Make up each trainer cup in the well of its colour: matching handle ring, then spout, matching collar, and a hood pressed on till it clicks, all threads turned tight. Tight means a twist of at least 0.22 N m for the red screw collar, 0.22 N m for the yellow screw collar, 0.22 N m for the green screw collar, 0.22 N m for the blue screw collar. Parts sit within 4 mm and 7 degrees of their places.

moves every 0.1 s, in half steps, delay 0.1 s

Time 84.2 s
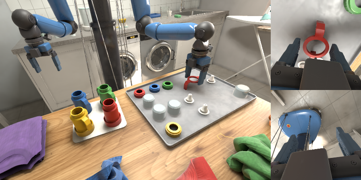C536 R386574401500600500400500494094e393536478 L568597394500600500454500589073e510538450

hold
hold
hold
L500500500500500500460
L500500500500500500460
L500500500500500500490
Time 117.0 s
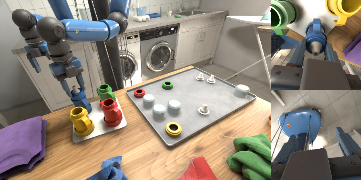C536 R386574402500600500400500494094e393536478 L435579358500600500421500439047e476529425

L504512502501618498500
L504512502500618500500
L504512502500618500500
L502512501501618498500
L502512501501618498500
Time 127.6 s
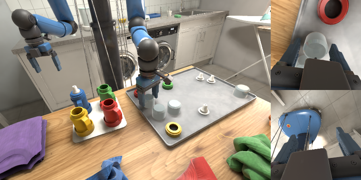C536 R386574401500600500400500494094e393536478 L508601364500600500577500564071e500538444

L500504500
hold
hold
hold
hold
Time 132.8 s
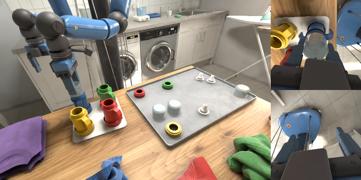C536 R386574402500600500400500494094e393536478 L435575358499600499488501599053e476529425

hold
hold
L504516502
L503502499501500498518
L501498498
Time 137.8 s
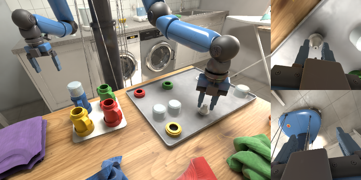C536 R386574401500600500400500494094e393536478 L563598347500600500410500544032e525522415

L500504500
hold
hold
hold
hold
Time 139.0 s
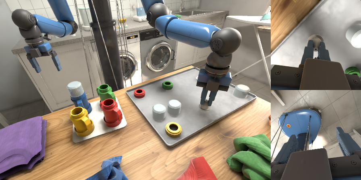C536 R386574401500600500400500494094e393536478 L561591347500600500410500543015e523524417

L422446490502482501500
L408464490502478501500
L400478488502476501500
L398484487500476500500
L400486488500476500500
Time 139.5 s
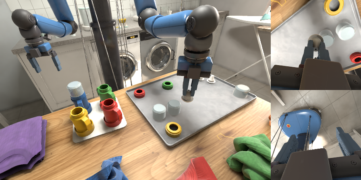C536 R386574401500600500400500494094e393536478 L540578344501600500403500526015e513528419

L400486488501476503500
L401486486499476502500
L400486488500476500500
L400486488500476500500
L400486488499476502500
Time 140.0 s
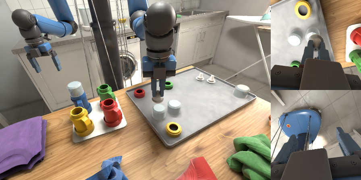C536 R386574401500600500400500494094e393536478 L512574341501600500400501503015e503529419

L400486488501476503500
L400486488502476501500
L400486488499476502500
L400490488491476504500
L402494489484476505500
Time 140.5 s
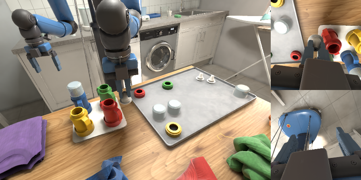C536 R386574401500600500400500494094e393536478 L484570337500600500402500480015e493526415

L401498490480476508500
L401498490481478510500
L404500489482478513500
L408502490483478516500
L429506494483484516500
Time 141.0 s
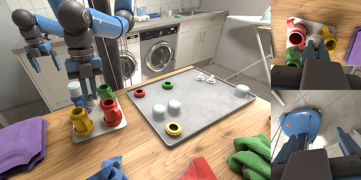C536 R386574402500600500400500494094e393536478 L456569334495598483410488459015e484527418

L453506495484490512500
L478504499489494508500
L496500500
hold
hold
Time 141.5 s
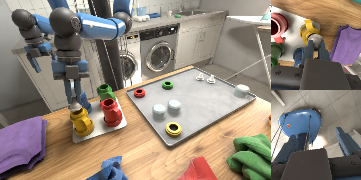C536 R386574402500600500400500494094e393536478 L445570333488595472415475453015e482529422

L500508500
L500516500
L501512503497500501500
L503502506
L503498506503500499500
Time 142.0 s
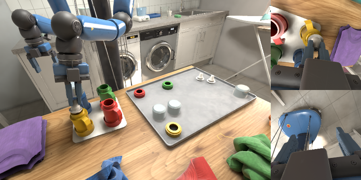C536 R386574401500600500400500494094e393536478 L445573333488595471415475453015e482529423

L501500503508500498500
L499502497517500493500
L498506495527500487500
L496504491530500486500
L495504493529500488500
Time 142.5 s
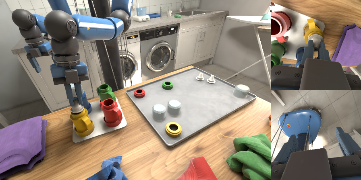C536 R386574402500600500400500494094e393536478 L445573333493598483414485450015e480525416

L498504495520500492500
L499504497512500495500
hold
hold
hold
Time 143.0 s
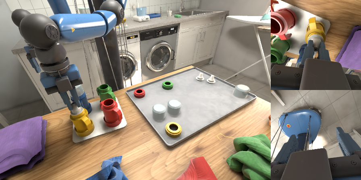C536 R386574401500600500400500494094e393536478 L444574332500600500414500449015e475516406

hold
L500502500500500500517
hold
hold
hold
hold
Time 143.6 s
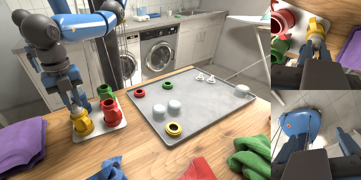C536 R386574402500600500400500494094e393536478 L444575332500600499414499449028e475517406

hold
L500494500
L500478500
L503462499503500499534
L516458500503496499500
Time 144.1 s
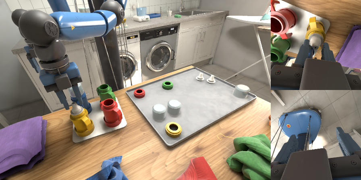C536 R386574401500600500400500494094e393536478 L444572332500600500414500449032e475517406

L532462499500488500500
L558486497500480500500
L582510494500472500500
L596526494500468500500
L599532494500466500500
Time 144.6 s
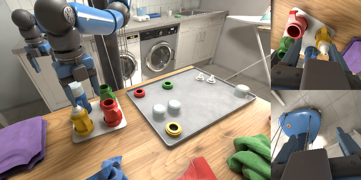C536 R386574401500600500400500494094e393536478 L457567331500600500422500437066e481519407

L597532493501466498500
L597532493501468498500
L597532493500468500500
L596532494500466500500
L598532495500466500500
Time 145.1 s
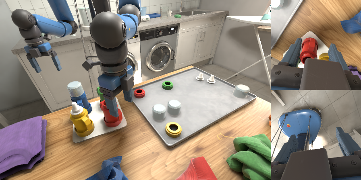C536 R386574401500600500400500494094e393536478 L487577329500600501449500414066e493522408

L599532494498468499500
L597532493498468499500
L597530493500466500500
L594530493501466498500
L590530493499470497500
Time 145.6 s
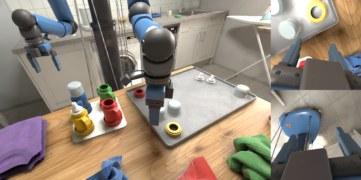C536 R386574401500600500400500494094e393536478 L511585327499600500476500403066e504520406

L570528496498476499500
L547520498500484500500
L522510498
L505502498498498499500
hold
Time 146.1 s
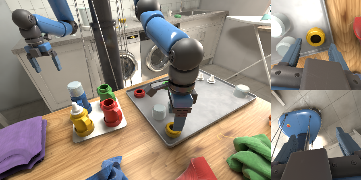C536 R386574401500600500400500494094e393536478 L528592326499600501495501400066e511516402

hold
hold
hold
L500528500
L498552499
L497542501
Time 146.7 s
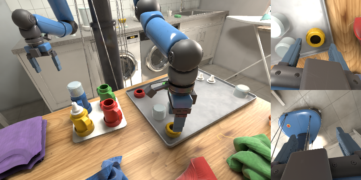C536 R386574402500600500400500494094e393536478 L528594326500600500496500400066e511516402

L500518500
L500510500
L500506500500500500460
L500504500500500500460
L500502500500500500460
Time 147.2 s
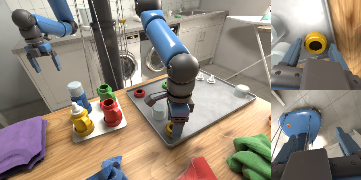C536 R386574401500600500400500494094e393536478 L527601326500600500496500400066e512513398

hold
hold
hold
L499500502500500500460
L499500502500500500490
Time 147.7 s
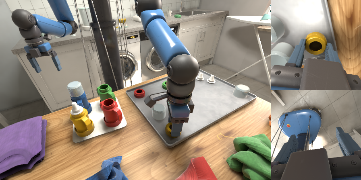C536 R386574401500600500400500494094e393536478 L527601326500600500496500400048e512512398

L500500500500500500490
L500500500500500500490
hold
hold
L500480500
L497458501
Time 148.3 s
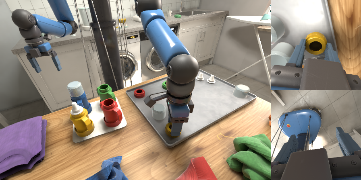C536 R386574401500600500400500494094e393536478 L527601326500600500496500400047e512512398

L483438502500494500500
L461428504500486500500
L438430506500480500500
L420442505502474501500
L409454506502468501500
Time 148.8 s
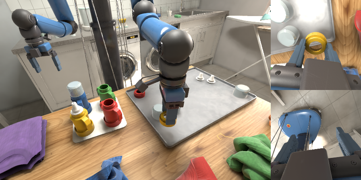C536 R386574402500600500400500494094e393536478 L520585327500600499505499400047e507520406

L404464506502466501500
L403468507502468501500
L403468507500468500500
L403468507500468500500
L404466506500468500500
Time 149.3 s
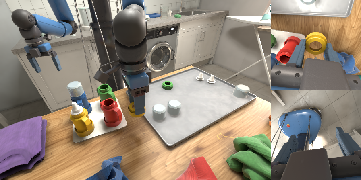C536 R386574401500600500400500494094e393536478 L493575328500600500535500406047e496522408

L404466506500466500500
L404468506501466503500
L404470506501468503500
L403470507500468500500
L405482508500466500500
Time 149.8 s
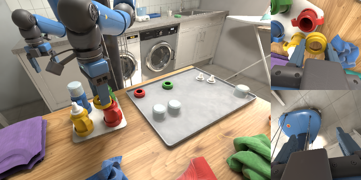C536 R386574401500600500400500494094e393536478 L467566330500600500563500422047e485520407

L409494506500468500500
L427504504500476500500
L452510504499484502500
L477508501499492502500
hold
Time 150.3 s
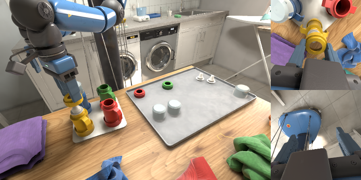C536 R385574401500600500400500494094e393536478 L445565332500600500580500441047e475516405

hold
hold
L501514503
L501528503
L501536503
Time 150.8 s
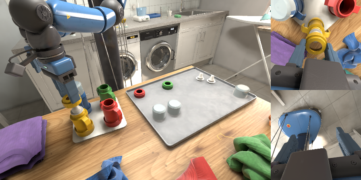C536 R386574401500600500400500494094e393536478 L444566332500600500581500441047e475516405

L502536501
L500534500
L500528500
L500522500
L500516500
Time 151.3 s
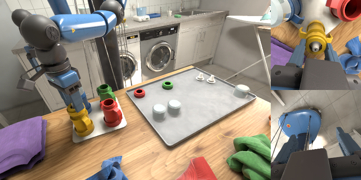C536 R386574401500600500400500494094e393536478 L444576332500600500581500441047e475516406

L500512500
L501512503
hold
L501512503
hold
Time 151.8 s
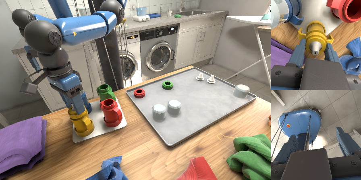C536 R386574402500600500400500494094e393536478 L444578332500600499581500441047e475516406

hold
L501514503500550500500
L501514503500598500500
L501514503501616498500
L501514503501618498500
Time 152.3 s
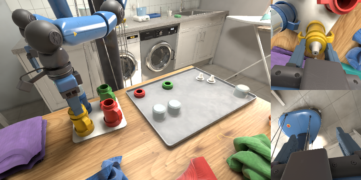C536 R386574402500600500400500494094e393536478 L444578332499600499555500416047e475516406

L501514503501618498500
L501514503501618498500
L501514503501618498500
L501514503501618498500
L501514503500618500500
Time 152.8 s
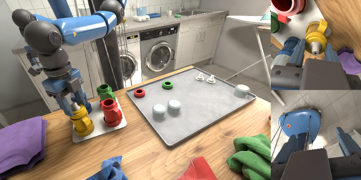C536 R386574402500600500400500494094e393536478 L444578332500600500449500414047e475516406

L503514504502618501500
L503514504503616499500
L501514503501618498500
L503514504500618500500
L503514504500618500500
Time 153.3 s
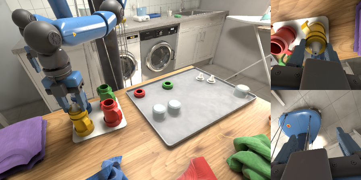C536 R386574402500600500400500494094e393536478 L444578332500600500400500508047e475516405

L503514504501618498500
L503514504501618498500
L503514504501618498500
L503514504501618498500
L504514502501618498500
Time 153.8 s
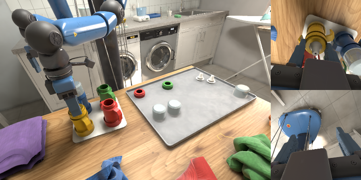C536 R386574402500600500400500494094e393536478 L444578332499600499464501593047e475517406

L504514502501618498500
L504514502499616497500
L504514502499616497500
L502514501500618500500
L501514503500618500500
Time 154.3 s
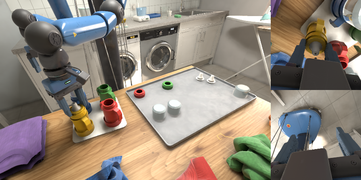C536 R386574402500600500400500494094e393536478 L444578332500600500568500574047e475516406

L501514503500618500500
L502512501500610500500
L502506501500568500500
L502500501500524500512
hold
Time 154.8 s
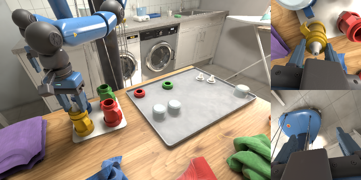C536 R386574402500600500400500494094e393536478 L444578332500600499599500487047e475517406

hold
hold
hold
L500500500
L500498500500492500500
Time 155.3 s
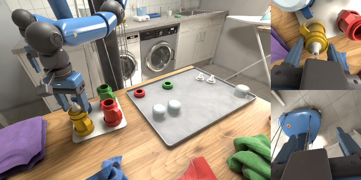C536 R386574402500600500400500494094e393536478 L445578332500600499599500485059e475517406

L500498500500452500500
L500500500500408500500
L500500500500388500500
L500498500500384500500
L500500500500382500500
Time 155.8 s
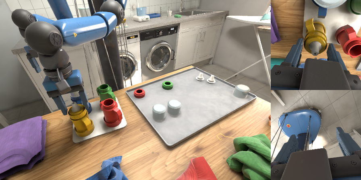C536 R386574401500600500400500494094e393536478 L445578332500600499590500543059e475517406

L500500500500382500500
L499500502500384500500
L499498502500384500500
L500500500500384500500
L500500500500384500500
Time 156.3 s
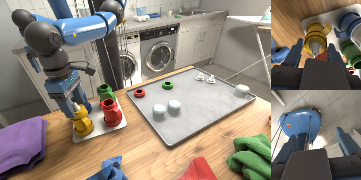C536 R386574401500600500400500494094e393536478 L444578332500600500500500600059e475517406

L502500501500384500500
L500498500499384502500
L500498500499384502500
L502500501500384500500
L502500501500384500500
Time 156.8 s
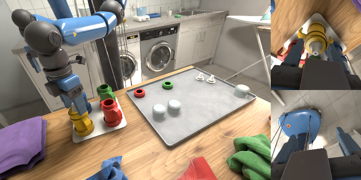C536 R386574401500600500400500494094e393536478 L444578332500600499411500545059e475517406

L500500500500384500500
L499500502502384501500
L499500502500384500500
L500500500500384500500
L500500500500384500500
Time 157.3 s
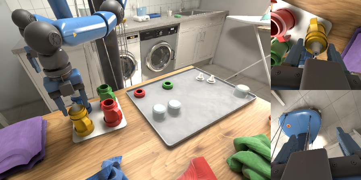C536 R386574401500600500400500494094e393536478 L445578332501600500421501439059e475516406

L500498500500384500500
L500498500500384500500
L500500500500384500500
L500500500498384499500
L500500500498384499500
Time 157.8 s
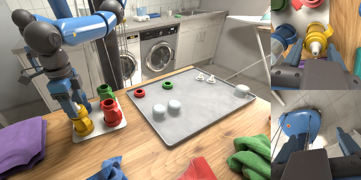C536 R386574401500600500400500494094e393536478 L445578332500600501520501402059e475516405

L499500502500392500460
L500500500500432500460
L500498500500476500460
hold
L500500500500502500460
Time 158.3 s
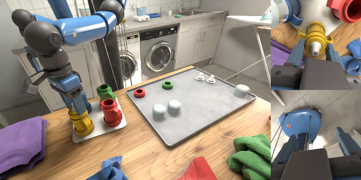C536 R386574401500600500400500494094e393536478 L445578332500600500581500442048e475516406

L500500500500502500490
L500500500500500500490
L500500500500500500490
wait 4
L501506503
L501512503499508502500
L501512503500550500500
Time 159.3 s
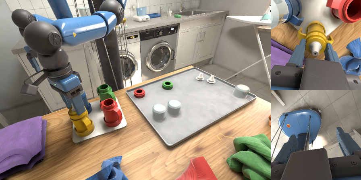C536 R386574402500600500400500494094e393536478 L444578332500600500581500441048e475516405

L501514503500594500500
L501514503502612501500
L501514503503616499500
L501514503501618498500
L501514503500618500500
